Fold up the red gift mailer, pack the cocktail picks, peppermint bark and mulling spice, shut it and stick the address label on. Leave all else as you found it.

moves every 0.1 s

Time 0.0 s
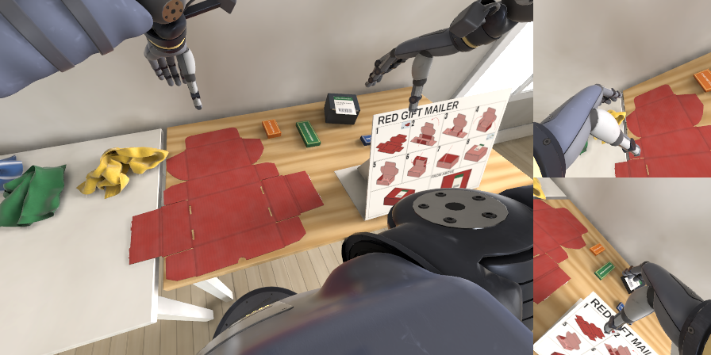C554 R569565354500600500450500586096t515488623i521606624m504606625r487607622l472604602e620519264 L455565357500600500550500413096t515512623i521394624m504394625r487393622l472396602e411528277 E470554

hold
R500497500 L500497500
R500491500e500491500 L500491500e500491500
R500483500e500482500 L500483500e500482500
R500476499e500477500 L500476499e500477500
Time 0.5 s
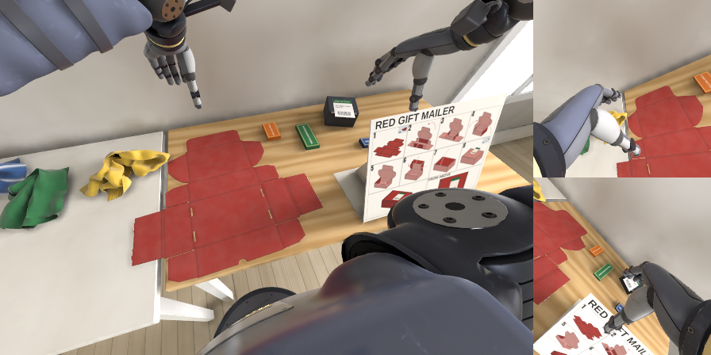C554 R569565354500600500450500586096t515488623i521606624m504606625r487607622l472604602e620520264 L455565357500600500550500413096t515512623i521394624m504394625r487393622l472396602e411529276 E470554

R500472499e500478500 L500472499e501476500
R499474500e500478500 L500474500e501477500
R499478500e500479500 L500478500e500478500
R500480500e500479500 L500481500e499479500
R500483500e500479500 L499483500e499481500
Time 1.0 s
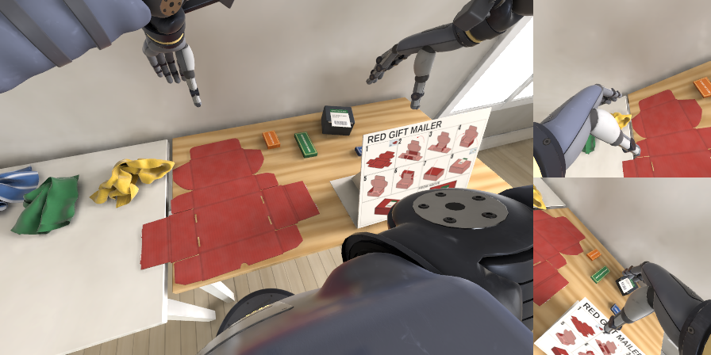C554 R569564354500600500450500586096t515488623i521606624m504606625r487607622l472604602e620520264 L455564357500600500550500413096t515512623i521394624m504394625r487393622l472396602e412528276 E470554

R500491499e500484500 Le498487500
L500498499
L500500500
R500500501
hold
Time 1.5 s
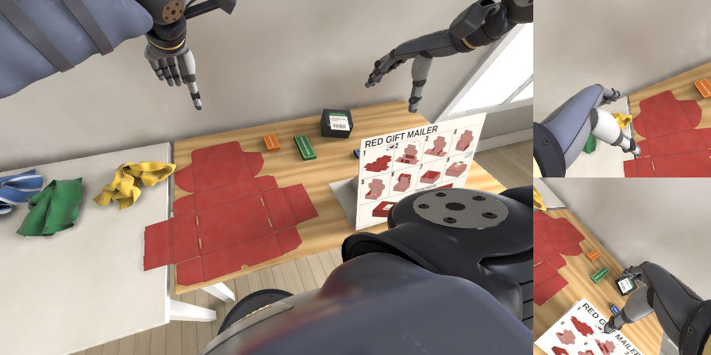C554 R569566354500600500450500586096t515488623i521606624m504606625r487607622l472604602e620519264 L454565357500600500550500413096t515512623i521394624m504394625r487393622l472396602e411528276 E470554

hold
Lt509495502i500496498m500499500
Lt540471500i501488494m500489498r500496499l500499499
Lt558440485i504472483m500473493r498485494l497496497
Lt546417465i505465474m500466486r497477489l493488491
Lt504415453i505472477m500473485r496474484l490483485
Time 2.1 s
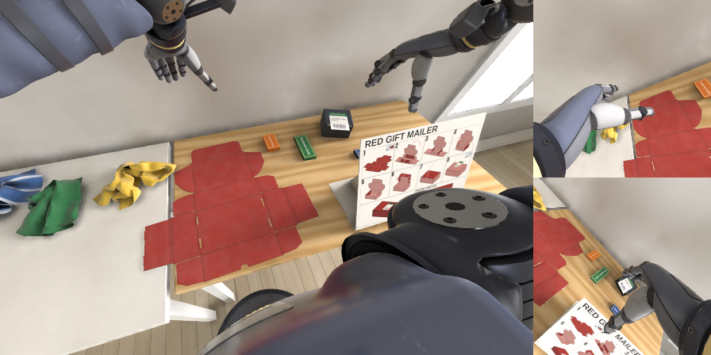C554 R569566354500600500450500586096t515488623i521606624m504606625r487607622l472604602e620519264 L454565357500600500550500414071t576455609i524370611m504367618r486378616l469393600e411528276 E470554

Lt481442466i502487487m501485489l491485485
Lt485474483m501491492l494490489
Lt490493497i501500500m500499498l497496495
Lt494504507i502505505m500534518r500514510l499500500
Lt490511514i503515513m500588509r503561516l504532518
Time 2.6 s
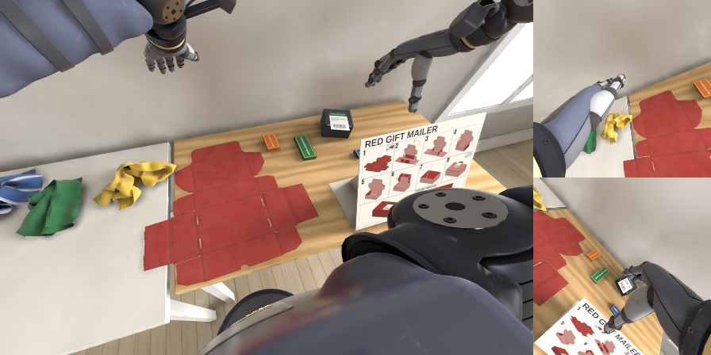C554 R569566354500600500450500586096t515488623i521606624m504606625r487607622l472604602e620519264 L455565357500600500550500413024t558400579i527361602m504361613r483365607l460378587e411528276 E470554

Lt483517515i502525517m501601464r506596485l513573507
Lt478515511i501517511m501565442r506579444l517578471
Lt483509504i500510505m501520456l509548452
Lt492506502i500502500
Li500501500m500500493l503500489
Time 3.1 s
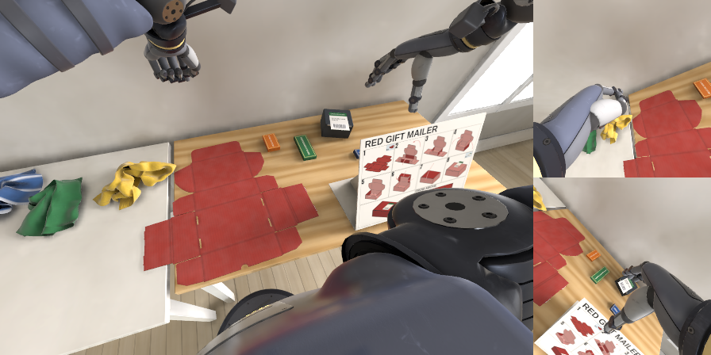C554 R569566354500600500450500586096t515488623i521606624m504606625r487607622l472604602e620519264 L454565357500600500550500414000t533419594i528390623m506460569r490464563l477464560e411528276 E470554

Lt500503501r500498495l501499495
Rt509505502i500504498m500501500 Lt500502500
Rt540529500i501512494m500511498r500505499l500501499 Li501497498r500500498l500499497
Rt558560485i504528483m500526493r498515494l497504497 Lr500500499
Rt546583465i505535474m500534486r497523488l493512491
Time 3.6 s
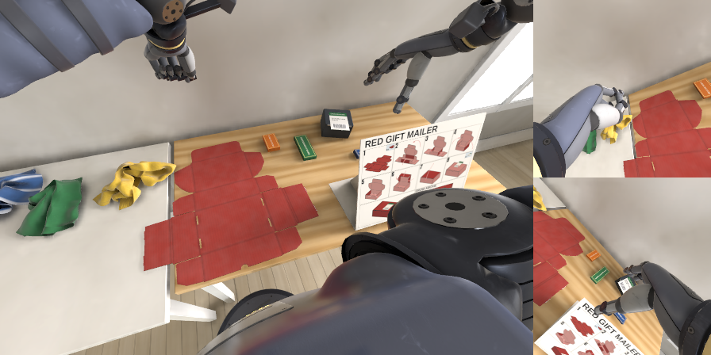C554 R569566354500600500450500586088t556516623i522617619m504620623r487613620l472604603e620519264 L454565357500600500550500414000t533422595i528393624m505460564r490463559l478463555e411528276 E470554

Rt504585453i505528477m501528485r496526484l490517485
Rt481558466i502513487m501516488r497516489l491515485
Rt485526483m500509492r498513488l494510489
Rt490507497i501500500m500501499l497504494
Rt494496507i502495505m500472516r500489508l499500500
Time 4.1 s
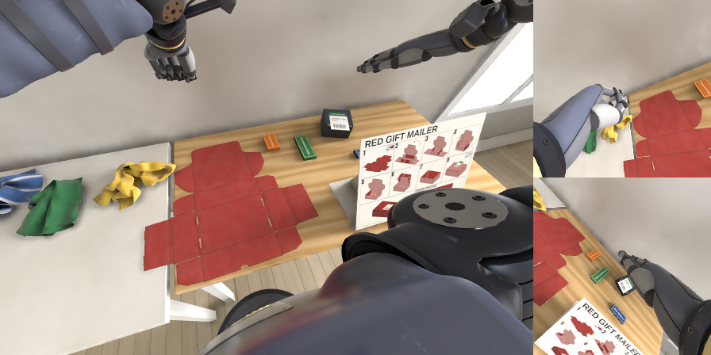C554 R569566354500600500450500586030t561601576i526640601m504650606r483643600l460622587e620519264 L454565357500600500550500414000t533422595i528393624m505460564r490462558l478463554e411528276 E470554

Rt490489514i503485513m500415512r504436520l504468518
Rt484483515i502475517m501397468r507400489l513427507
Rt478485511i501483511m501429441r506418447l517422471
Rt483489504i500490505m501477450r504462445l509452452
Rt491495501i500498500l506488466
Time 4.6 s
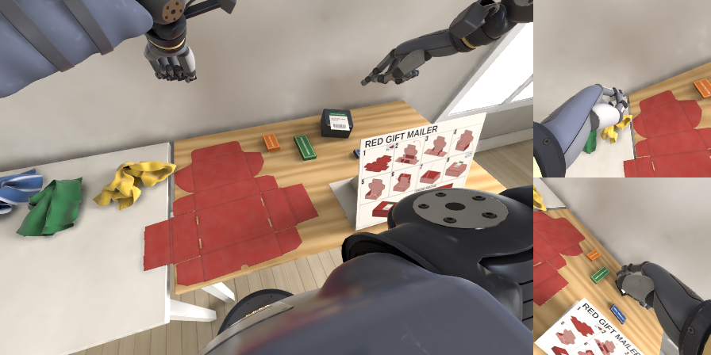C554 R569566354500600500450500586000t535582594i529612622m505539570r490537569l476536569e620519264 L454565357500600500550500413000t533422595i528393624m505460564r490462558l478463554e411528276 E470554

Rt497497501i500499500m500501494l503500489
Rt502498500i500500499r500501495l501501495
Rt508485513l501501497
Rt497472523
Rt489473521
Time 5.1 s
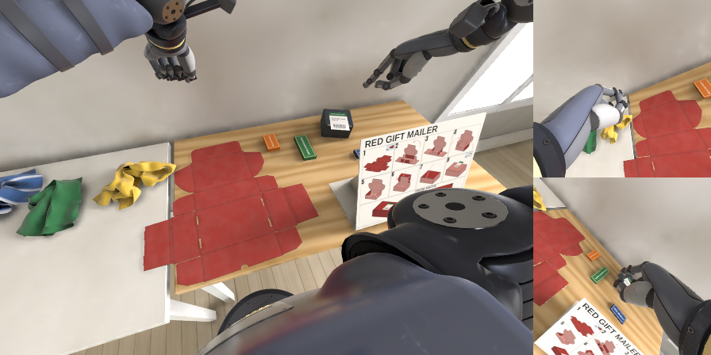C554 R569566354500600500450500586000t536567607i528606624m505540564r490537559l479537556e620519264 L454565357500600500550500413000t533422595i528393624m505460564r490462558l478463554e411528276 E470554

Rt486474514
Rt489477508
Rt493478505
hold
hold
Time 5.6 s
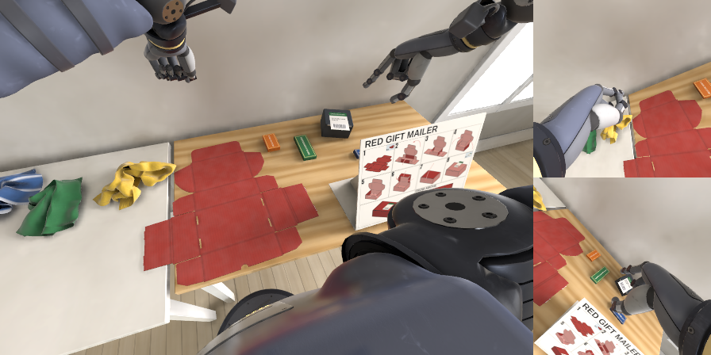C554 R569566354500600500450500586028t519530623i528606624m505540564r490537559l479537556e620519264 L454565357500600500550500413000t533422595i528393624m505460564r490462558l478463554e411528276 E470554

hold
Rt500497501 B498500498
B489500491
B475500478
R503498496 L503498496 B460501464
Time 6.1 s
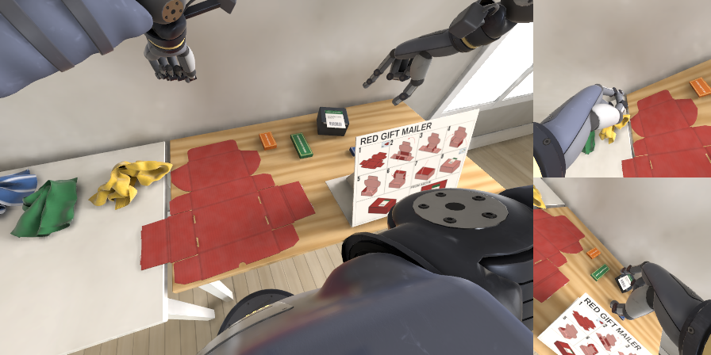C555 R569566354500600499450501586033t519526624i528606624m505540564r490537559l478537556e622519262 L455566356501600499550499414000t533422595i528393624m505460564r490462558l478463554e413528275 E470554

R506497493 L506496493 B449502453
R506498493 L507496494 B443503448
B443503450
B448502455
B458502465
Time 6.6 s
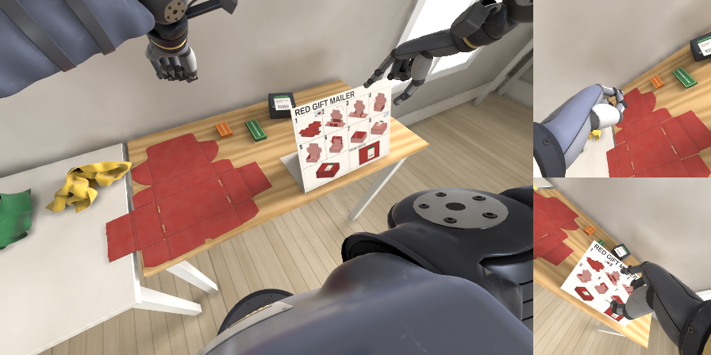C554 R569566354499600500450500586033t519526624i528606624m505540564r490537559l478537556e619519264 L455565357500600500550500414000t533422595i528394624m505460564r490462558l478463554e410528277 E470554

L495502502 B472501475
L496502502 B487500489
R496501505
R495501505 L495503505
hold
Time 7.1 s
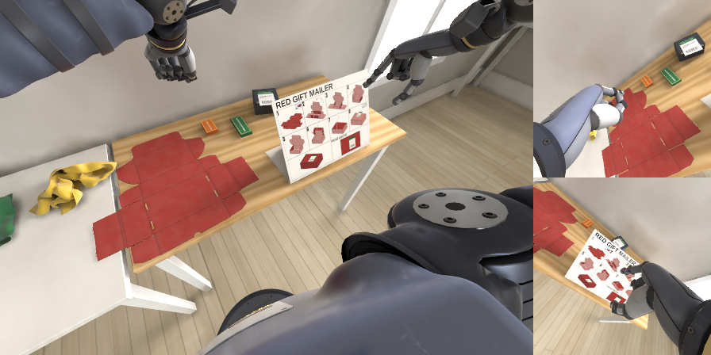C554 R569566354500600500450500586033t519526624i528606624m505540564r490537559l478537556e621519263 L455566357500600500550500414000t533422595i528394624m505460564r490462558l478463554e411528276 E470554

hold
hold
hold
hold
hold
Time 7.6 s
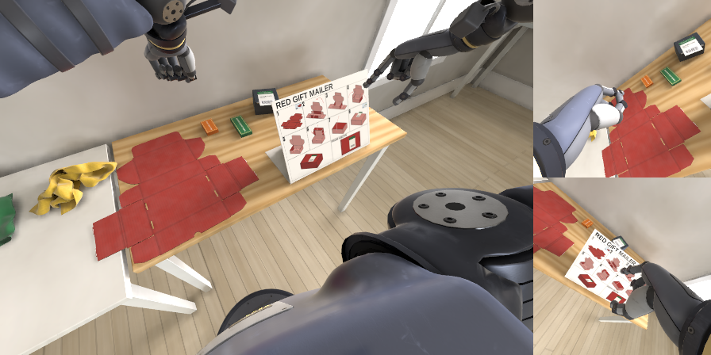C554 R569566354500600500450500586033t519526624i528606624m505540564r490537559l478537556e620519264 L454565357500600500550500414000t533422595i528394624m505460564r490462558l478463554e411528277 E470554

hold
hold
E507500
E530501
E561502
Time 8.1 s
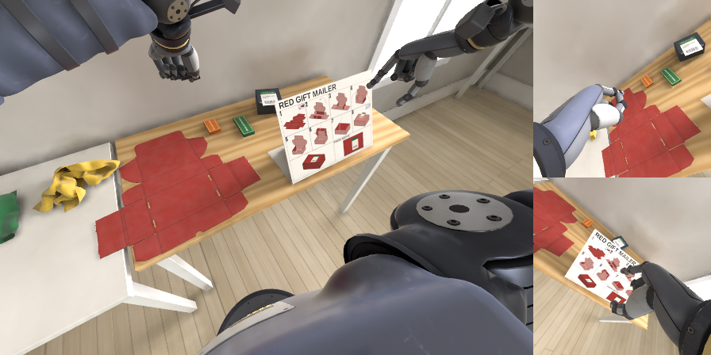C554 R573565352500600500453500588033t519526624i528606624m505540564r490537559l478537556e621519260 L459565358500600500547500412000t533422595i528394624m505460564r490462558l478463554e413528279 E472554

E590504
E601504
E591504
E561502
hold
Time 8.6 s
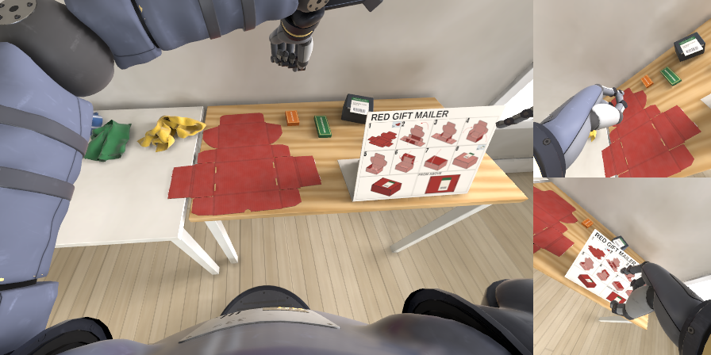C555 R619565307500600500496500600033t519526624i528606624m505540564r490537559l478537556e622518204 L518565363500600500504500400000t533422595i528394624m505460564r490462558l478463554e443528312 E498555

hold
hold
hold
hold
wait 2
L501501499499500499500
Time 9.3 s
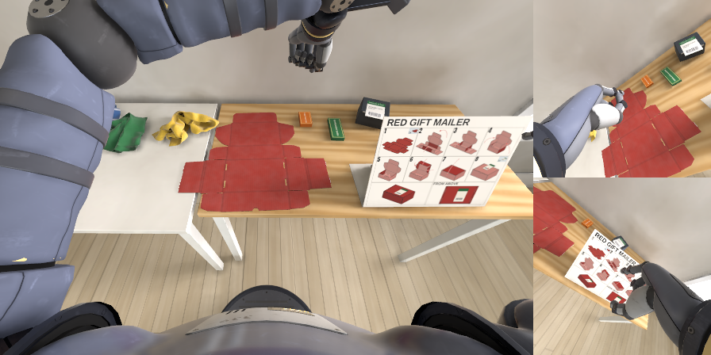C555 R622565302500600500500500600033t519526624i528606624m505540564r490537559l478537556e621518198 L524565362500600500500500400000t533422595i528394624m505460564r490462558l478463554e446528314 E500555

L503503498498500496500
L507506496496500492500
L511509493493500488500e495508503
L516511489489499484500e493510503
L520512486486499479500e491514504
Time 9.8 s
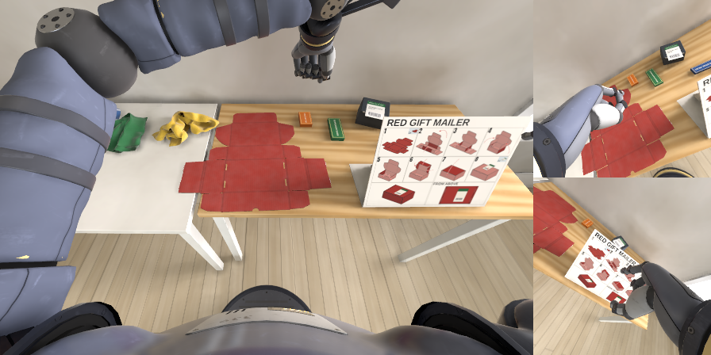C555 R622565302500600500500500600033t519526624i528607624m505540564r490537559l478537556e621518198 L531570358520597487499487401000t533422595i528394624m505460564r490462558l478463554e444531315 E500555

L523510483483498475500e487519504
L524506481479496471500e485522504
L526500480476493468500e483525503
Ri501503498 L524493481472491465500e482530503
L522484483468489462500e479532501
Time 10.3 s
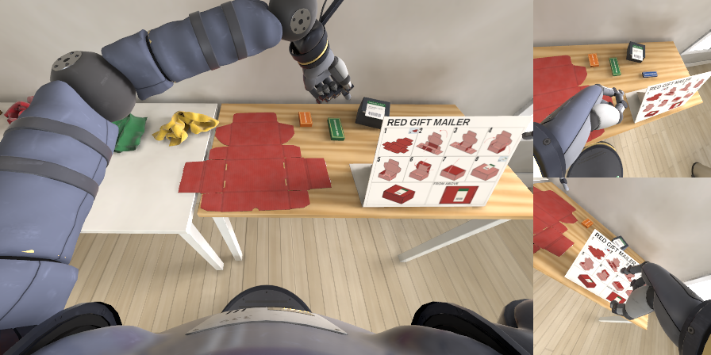C555 R622565302500600500500500600033t519526624i528606624m505540564r490537559l478537556e621519198 L546568346570557458491448415000t533422595i528394624m505460564r490462558l478463554e437543317 E500555

L516476490463486461500e478533499
L507469498459484460500e477535497
L496463509455481458500e476537495
L484462521451480458500e475539492
L470465534448479457500e475540489
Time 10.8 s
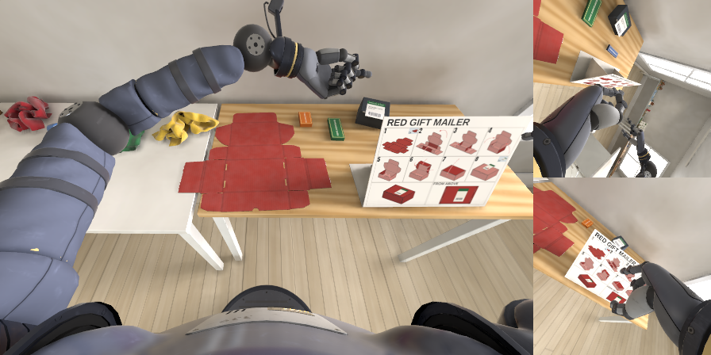C555 R622565302500600500500500600033t519526624i528606624m505540564r490537559l478537556e621518198 L546547351590463480458416466000t533422595i528394624m505460564r490462558l478463554e425561315 E500555

L456474545446478457500e474542485
L442488554444478458500e474541482
L430504560443478458500e474539479
L421522561443477457500
L415542556443476457500
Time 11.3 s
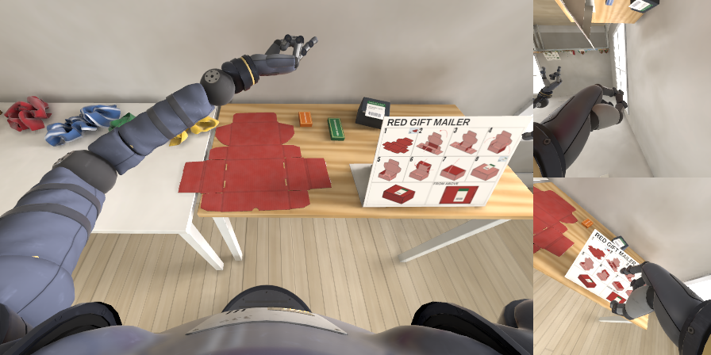C555 R622565302500600500500500600033t519526624i528606624m505540564r490537559l478537556e621518198 L510547384533438571408461508000t533422595i528394624m505460564r490462558l478463554e411581306 E500555

L411560546444475458500
L410574534446474460500
L412585520447473461500
L416592506449472461500
L423592492452471464500
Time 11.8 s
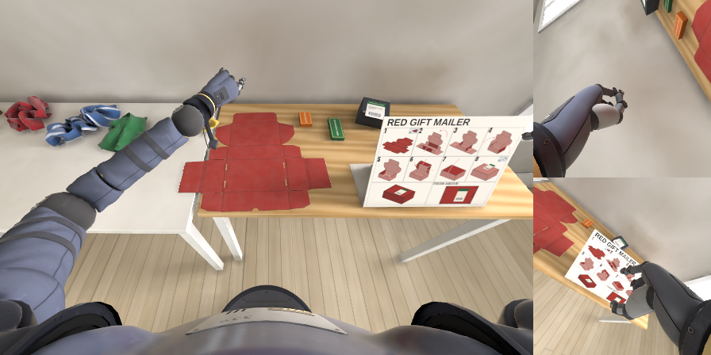C555 R622565302500600500500500600033t519526624i528606624m505540564r490537559l478537556e621518198 L462592397473527592409524466000t533422595i528394624m505460564r490462558l478463554e398594290 E500555

L432586482456472467500
L442575475461473471500
L452564473465476474500e492511480
L461552473470478477500e494509483
L469542475474481479500e496507486
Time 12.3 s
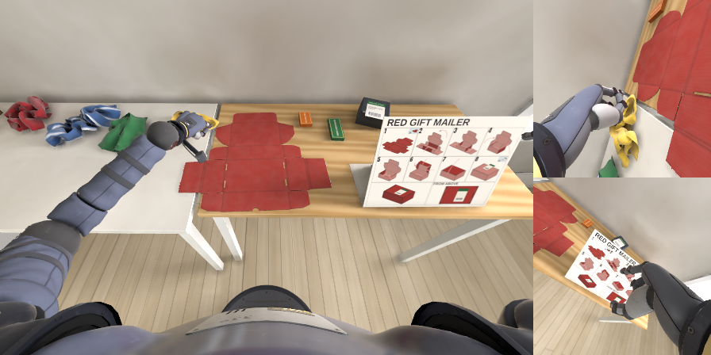C555 R622565302500600500500500600033t519526624i528606624m505540564r490537559l478537556e621518198 L435630382473588539449521416000t533422595i528394624m505460564r490462558l478463554e392601278 E500555

L476533477478483481500e496505489
L481526480481486483500e497504492
L485519483484488486500e498503494
L489514486487490488500e499503495
L492510489490493490500
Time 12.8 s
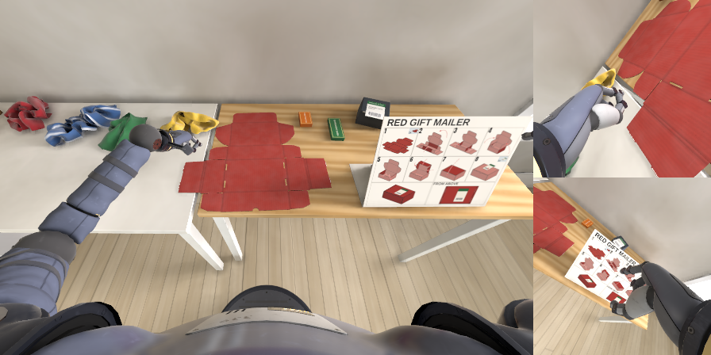C555 R622565302500600500500500600033t519526624i528606624m505540564r490537559l478537556e621518198 L427642371494600506474504404000t533422595i528394624m505460564r490462558l478463554e390603273 E500555

L495508492493495493500
L497504495496497496500
L499502498498498498500
hold
hold
hold
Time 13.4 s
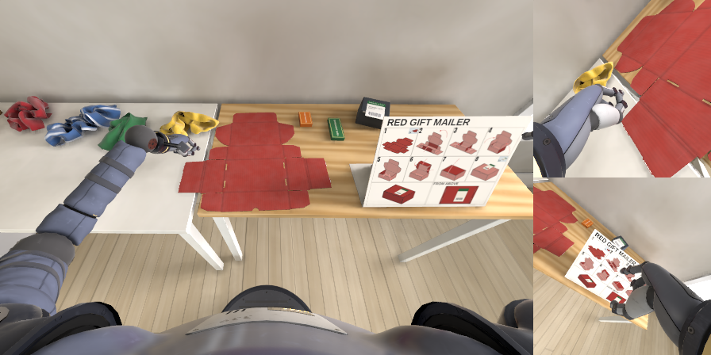C555 R622565302500600500500500600033t519526624i528606624m505540564r490537559l478537556e621518198 L426644369500600500478500402000t533422595i528394624m505460564r490462558l478463554e390603272 E500555

Re502504500
Re505510500
Re508516501
R498502501500499500500e509518503
R489510507498497499500
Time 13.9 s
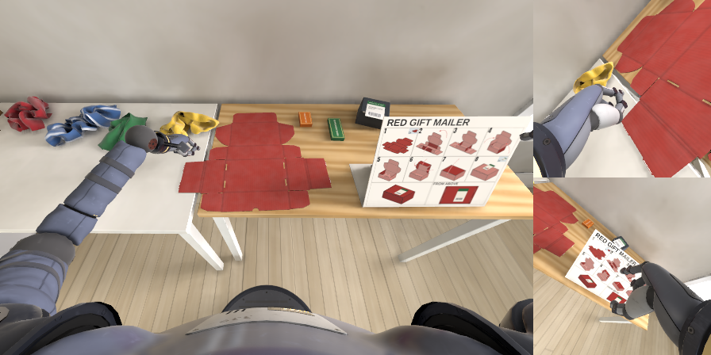C555 R621566302500600500499500600033t519526624i528606624m505540564r490537559l478537556e624524199 L426644369500600500478500402000t533422595i528394624m505460564r490462558l478463554e390603273 E500555

R479518514497494499500
R469525521496492498500
R464529525495491498500
R462531527495492499500
R463531527496493500500
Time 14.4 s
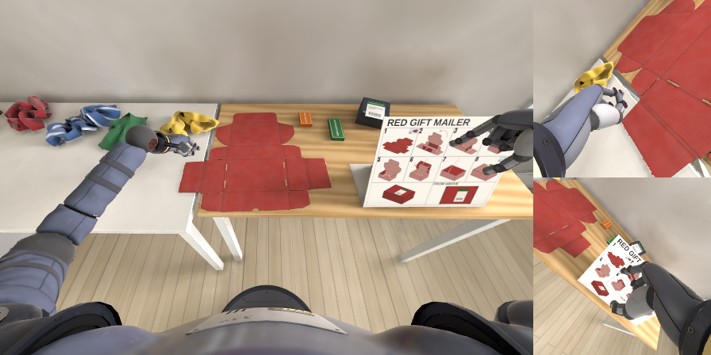C555 R604580314503600491485509598033t519526624i528606624m505540564r490537559l478537556e632528216 L426644369500600500478500402000t533422595i528394624m505460564r490462558l478463554e390603272 E500555

R463529528497495500500
R463528529498497500500
R463527530498498500500
R464528530498498500500
R463528530498498500500
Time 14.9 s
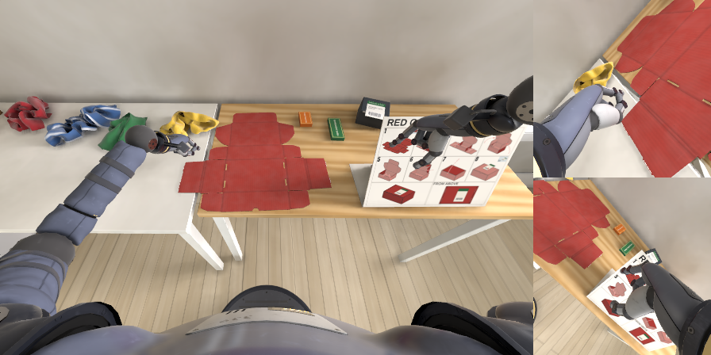C555 R585595329503599487480514597033t519526624i528606624m505540564r490537559l478537556e636559246 L426644369500600500478500402000t533422595i528394624m505460564r490462558l478463554e389603272 E500555

R462527530498497500500
R461527530498497500500
R462527530498498500500
R463528530498498501500
R466530530498498501500
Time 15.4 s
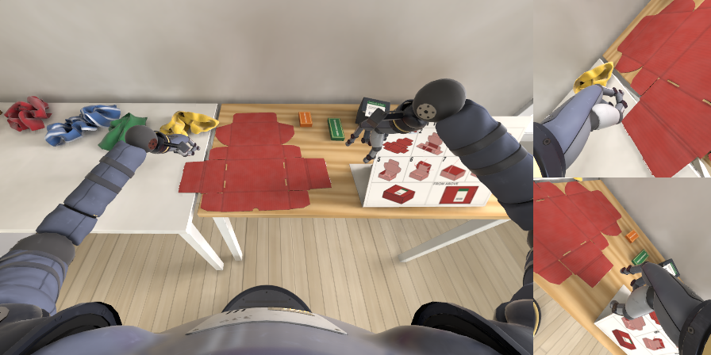C555 R565610345503598482476518595033t519526624i528606624m505540564r490537559l478537556e622583272 L426644369500600500478500402000t533422595i528394624m505460564r490462558l478463554e390603272 E500555

R471533531499498500500
R475535533500498499500
R478536534500498499500
R480538534500498499500
R482538534
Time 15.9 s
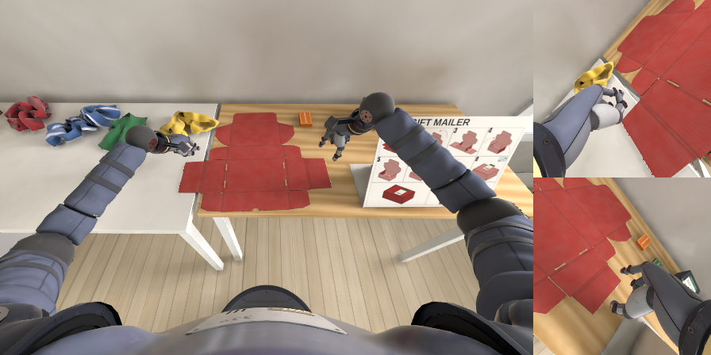C555 R553629363505598480473521594033t519526624i528606624m505540564r490537559l478537556e606592286 L426644369500600500478500402000t533422595i528394624m505460564r490462558l478463554e390603272 E500555

R483536533500499500500
R485531528500499500500
R489525522501499499500
R495513512
R499504504501500500500
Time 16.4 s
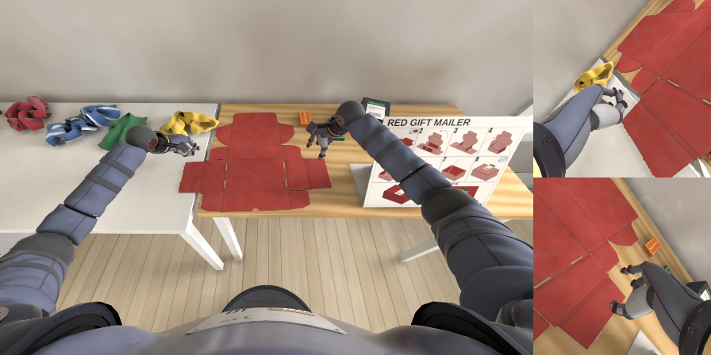C556 R547641374507598480471521593033t519526624i528606624m505540564r490537559l478537556e593596293 L426644369500600500478500402000t533422595i528394624m505460564r490462558l478463554e390603272 E500555

hold
hold
R501512498 L501512498
R501524497 L503524497
R500529495 L505529497500501500500
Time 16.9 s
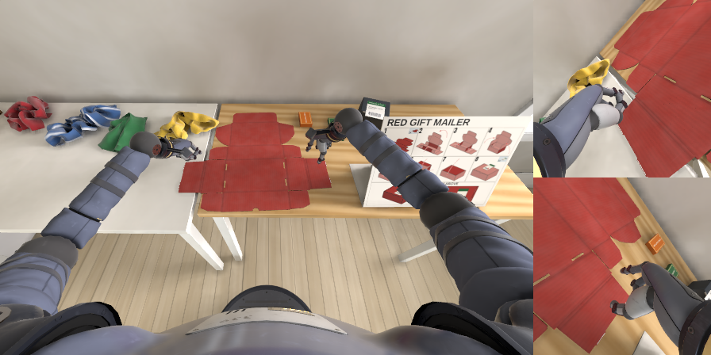C555 R547648373506598480471521594033t519526624i528606624m505540564r490537559l478537556e593598292 L427650369500600500478500402000t533422595i528394624m505460564r490462558l478463554e391605271 E500555

R499525495e500506494 L505526497
R499516490 L506519494
R501508484 L508511491
R505503475500501500500 L510504486i500497498
R509502469 L512502480500501500500i500497498
